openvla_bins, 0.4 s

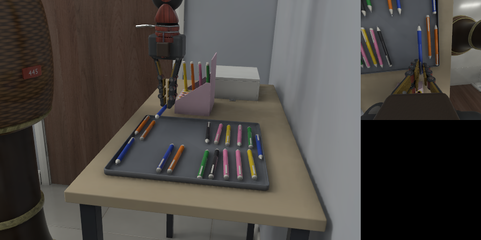R -37 -57 964, -2 94 34, -97 -9 21, 9. Base. Camera 347, 2 -94 -34

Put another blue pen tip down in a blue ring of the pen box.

133 105 133 145 140 119 1 128 128 128
